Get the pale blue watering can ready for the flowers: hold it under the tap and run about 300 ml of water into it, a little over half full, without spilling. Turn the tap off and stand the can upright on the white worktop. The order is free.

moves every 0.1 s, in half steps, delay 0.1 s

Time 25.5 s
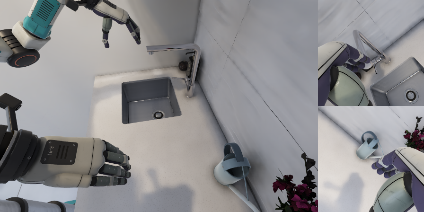C552 R465580273500600500599500516093t515490622i521603619m504605623r487605619l472601598e409593224 L465569377500600500401500484093t515510622i521397619m504395623r487394619l472398598e375567368

hold
E509495
E530484
E551473
E557470
E543477
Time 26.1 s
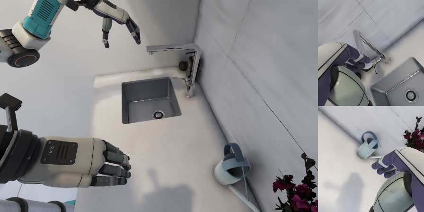C552 R465580273500600500599500516093t515490622i521603619m504605623r487605619l472601598e409593224 L465569377500600500401500484093t515510622i521397619m504395623r487394619l472398598e375567368

hold
hold
hold
hold
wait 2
R506500497499508493500e513500484 L500502504496490498500t500499500i500501500m500501500r500501500l500501501
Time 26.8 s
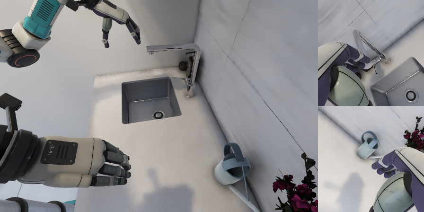C552 R465580273500600500599500516093t515490622i521603619m504605623r487605619l472601598e409593224 L465569377500600500401500484093t515510622i521397619m504395623r487394619l472398598e375567368

R514502494498516487500e526498468 L502504510493480496500t500495500i500504501m500505500r500505500l500503502
R521504491496522482500e537496461 L505508512490474497500t500492500i500507502m500508500r500508500l500506503
R525504491496526478500e530496466 L506510514488470496500t500489500i500509503m500511500r500510500l500507504
R527504492497526476500e506500485 L505510516488468496500t500489500m500511500r500511500l501508504
R524504493497526476500e491504500 L504510518488466496500t500489500i500506501m500511500r500511500l501507503
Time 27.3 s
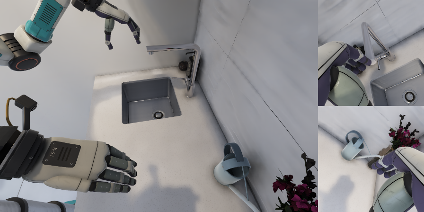C552 R471581271515599496599485498093t515490622i521603619m504605623r487605619l472601598e416593217 L466571380504600492407501463081t515501622i521404621m504404623r488404620l472405602e376571364

R524506490496528478500 L504510518488466496500t500489500i500506501m500511500r500511500l501507503
R525506491496528478500 L505510516488466496500t500490500i500509501m500511500r500511500l500508503
R527504492497528476500 L505510516488466498500t500493500i500510501m500512500r500511500l500509503
R527506492497526476500 L505510516486468501500t500494500i500511500m500512500r500511500l500510502
R529506493497526476500e513494500 L504510514485470508500t500495500i500511500m500507500r500510500l500511502
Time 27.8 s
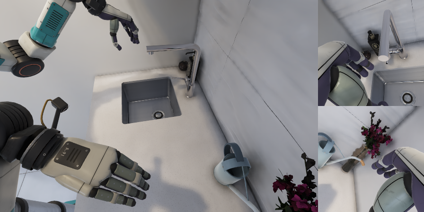C552 R479583269535593486589463473093t515490622i521603619m504605623r487605619l472602598e415593217 L468574385511598482424497435052t515487622i521417623m504422623r488421620l472417606e379574361

R531508494499528477500e522490501 L505510512484470512500t500495500i500511500m500505500r500505500l500504501
R536510497505526478500e518490505 L505510512484470512500t500494500i500505500m500503500r500504500l500502500
R542514502512524477500e520490504 L505512512483472511500t500493500i500505500l500503500
R545514506517522477500e528488503 L502510513483472511500t500499499m500503499
R546516507518520475500e532484504 L502510513482472513500t501486496i500511498m500506498
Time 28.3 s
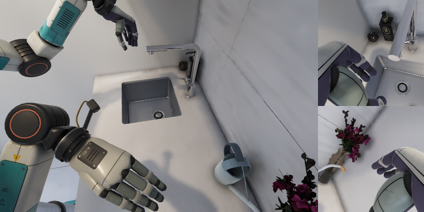C552 R490585268550584480569447451093t515490622i521603619m504605623r487605619l472601598e421590219 L469577388508595469446478419034t515478622i521428623m504429623r488429620l472426607e388572361

R546516507519520476500e538480505 L505512512482472513500t500498500i500501500m500501500
R546516507519520476500e544474507 L505512512483472511500t500494499i500503500m500501500
R545516508519520476500e544472512 L502510513484472512500t501488497i500505499m500502500
R545516508518520478500e542470518 L502510513484472514500t499502501i500497500m500498500e523482508
R545516508520522479500e540468523 L502512513482472513500e514476516
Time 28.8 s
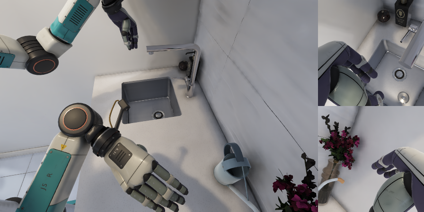C552 R503590270565574483545445430093t515490622i521603619m504605623r487605619l472601598e433583221 L470580391507589455474459413017t516467620i521436622m504433622r488430620l472428608e396568361

R547516509521520477500e537466529 L501512514483472511500m500497501e510474519
R547516509519520476500e532464533 L502512513483472511500e512474516
R545516508519520476500e528462540 L503510511483470511500e512472516
R547518509522516476500e523462542 L502510513482470513500e513474514
R547522509522512476500e517466541 L501510514482472513500e518476509
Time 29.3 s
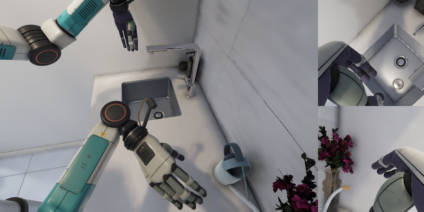C552 R517594273577562482518452414093t515490622i521603619m504605623r487605619l472602598e441573231 L471583394512581443503442418029t514474622i521430623m504430623r488430620l472428608e399561366

R544526507524504476500e514472530 L502512513484472512500e515476510
R540528506527498476500e512478516 L503512511485470510500e510476510
R538530505527494476500e511480513 L503510511489468508500e506480510
R540528506526492477500e508482515 L503512511493466505500e502486508
R539524507529488484500e498496508 L507512513496466503500e499490506
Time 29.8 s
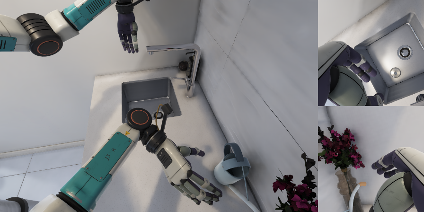C552 R530602275589545494508471405093t515490622i521603619m504605623r487605619l472602598e444566238 L473586397522574437532433433029t514474622i521430623m504430623r488430620l472428608e402555368

R538520509531484489500e483518498 L508512511499466502500e496492507
R534516504530482498500e486528479 L509510509500464500500e494494508
R533510502529480504500e500524462 L506510510502464501500e494496506
R535504503529478504500 L508510511501464503500
R532506504529478504500 L509510509499464502500
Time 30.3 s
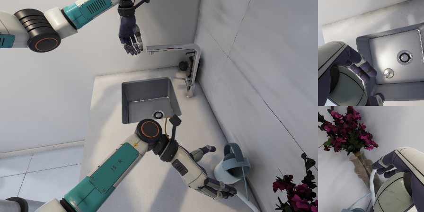C552 R540606278590540520522499403093t515490622i521603619m504605623r487605619l472602598e443570232 L476590401541574447553434448029t514474622i521430623m504430623r488430620l472428608e401554370

R527506505525482504500 L510510507500468500500
R519504503518486505500 L505510507502474501500
R511500501510492503500 L502504505502486501500
L500500500500496500500
hold
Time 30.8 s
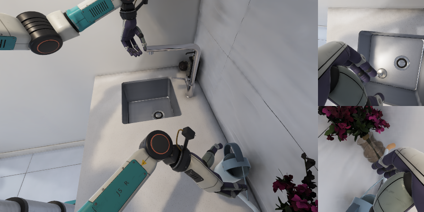C552 R546607280585537538534517408093t515490622i521603619m504605623r487605619l472602598e444572227 L478592403551575458564434461029t514474622i521430623m504430623r488430620l472428608e403555368

hold
hold
R498500499
L498498499
R496500498
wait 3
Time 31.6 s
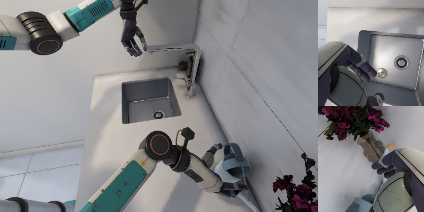C552 R545607280585538538534516407093t515490622i521603619m504605623r487605619l472602598e444572227 L478592403551575458564434461029t514474622i521430623m504430623r488430620l472428608e402555368

Re493504505
Re484512512
Re477514517
R499498502e476514519
Re478512520
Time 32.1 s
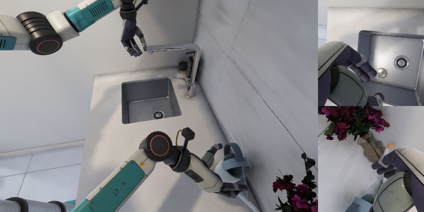C552 R546607280585538538534516407093t515490622i521603619m504605623r487605619l472602598e440574230 L478592403551575458564434461029t514474622i521430623m504430623r488430620l472428608e402555368

Re479510518
hold
R498500499
hold
hold
hold
